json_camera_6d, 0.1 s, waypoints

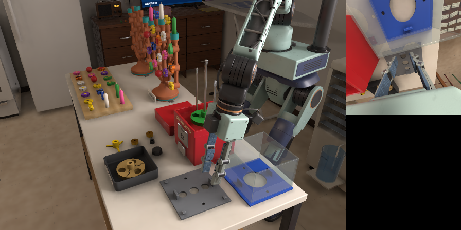R 104 150 771, -17 89 41, 41 45 -80, 42. Base. Camera 578, -3 -86 -51
{"arm": {"position": [0.104, 0.150, 0.771], "rotation": [0.898, -0.034, 0.438, 0.406, 0.446, -0.797], "gripper": 0.042}, "base": [0.000, 0.000, 0.000]}

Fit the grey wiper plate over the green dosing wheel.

{"arm": {"position": [0.104, 0.156, 0.775], "rotation": [0.898, -0.034, 0.438, 0.406, 0.447, -0.797], "gripper": 0.042}, "base": [0.000, 0.000, 0.000]}
